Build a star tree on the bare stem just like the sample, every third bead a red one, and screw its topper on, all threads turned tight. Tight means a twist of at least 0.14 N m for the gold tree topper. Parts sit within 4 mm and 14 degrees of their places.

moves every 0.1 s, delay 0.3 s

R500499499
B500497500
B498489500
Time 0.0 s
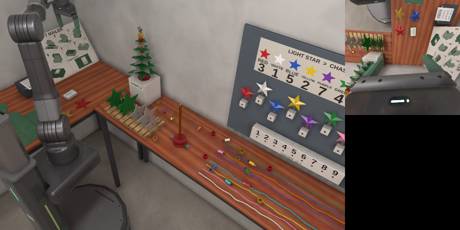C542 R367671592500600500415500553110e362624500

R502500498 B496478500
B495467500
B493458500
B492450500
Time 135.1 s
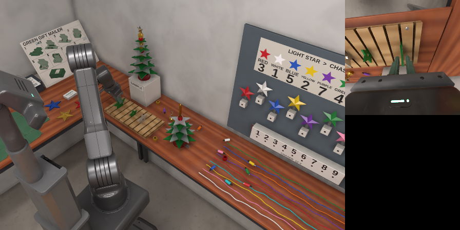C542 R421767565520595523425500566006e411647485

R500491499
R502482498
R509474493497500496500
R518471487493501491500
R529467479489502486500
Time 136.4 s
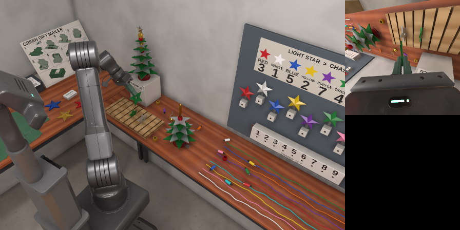C542 R450738544557581488438552559004e418639476

R548468465482505482500
R548469464481505482500
R548470463480505482500
R548472463479506481500
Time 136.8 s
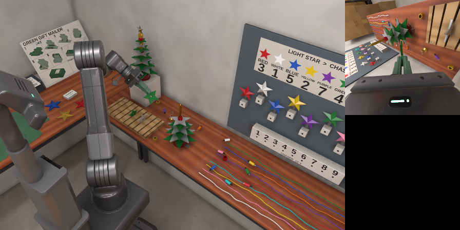C542 R470724530573558465459579545004e423638475

R546477464479507482500
R539486466481507485500
R532495470484507489500
R522503478489506493500
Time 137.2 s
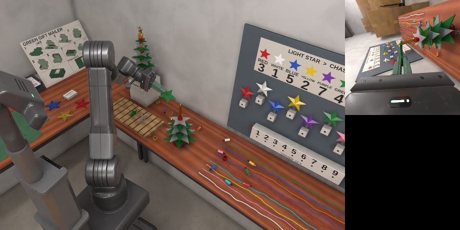C542 R490712515580525446484596522004e431639477

R514509485493504496500
R506509492496502498500
R502507496
hold
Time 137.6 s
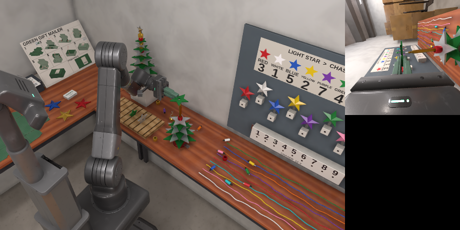C542 R503711504577502436499600502004e440643482

R500501499
hold
hold
R500503500501500501500
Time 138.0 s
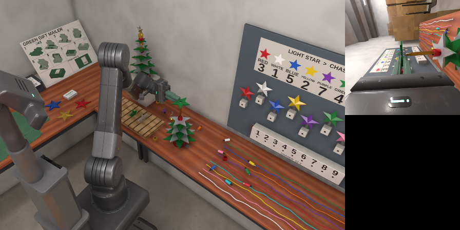C542 R504713503576500435500600500004e442645484

R500507500
R500510500
R499511499
R499512499
R500515498
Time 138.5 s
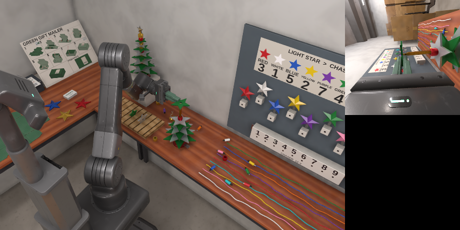C542 R504716503576501435500600501004e442646485

R500524499
R500531499
R500529499
R500522499
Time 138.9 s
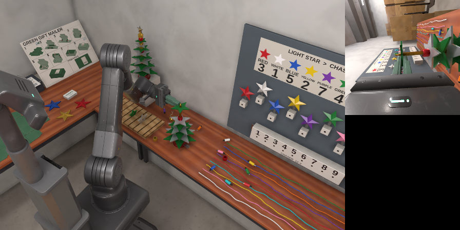C542 R504722503576501435500600500004e442648488

R500514499
R500508499
R500503499
hold
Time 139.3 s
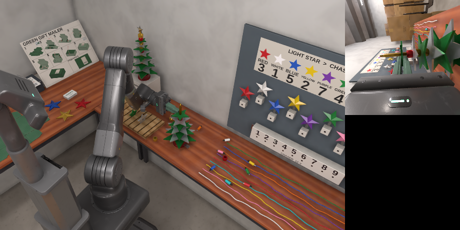C542 R504733503576500435500600500004e443655496

hold
R500499499500500500510
R500500499500500500509
hold
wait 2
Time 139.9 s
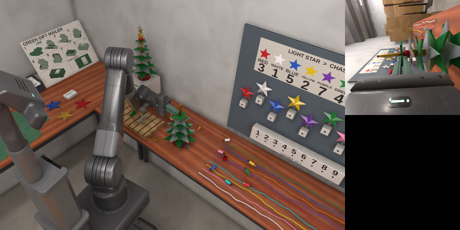C542 R504735503576501435499600500004e443657497

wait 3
R493499505
R485499511501501500500
R478501517506503503500
R477503520512505507500
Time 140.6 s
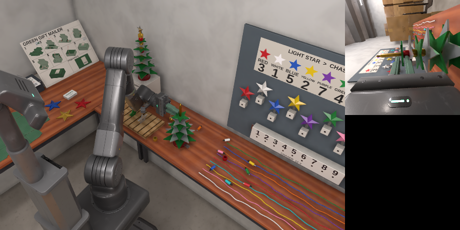C542 R504735503576501435499600500013e444657497

R480506519521509512500
R484511518529514517500
R485514519533517520500
R486515523533519520500
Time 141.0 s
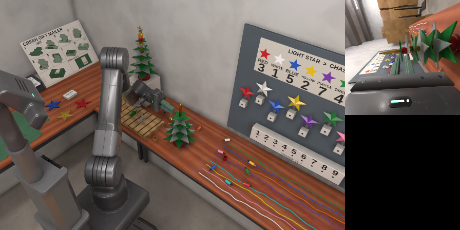C542 R495736510573510432495599509013e438657498

R486516527532521520500
R486518530531522521522
R486519535530524521500
R485520539528526521527
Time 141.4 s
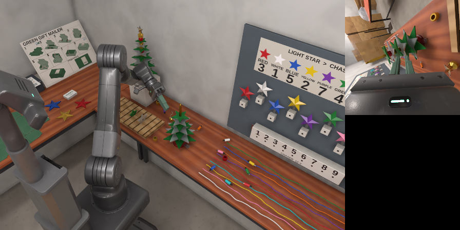C542 R489741519548557433478581554013e439650491

R485521543526528522500
R486520546525529522500
R487520548524530522500
R488520549522530522500
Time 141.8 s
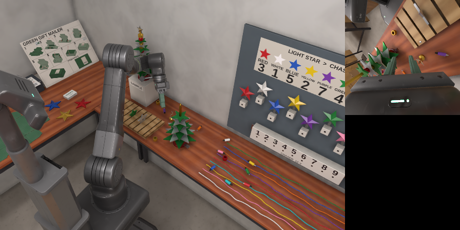C542 R482750535505590457486543589040e446649488

R490519549521531522500
R491519546519531522500
R493518539516529520500
R496518531513526517500
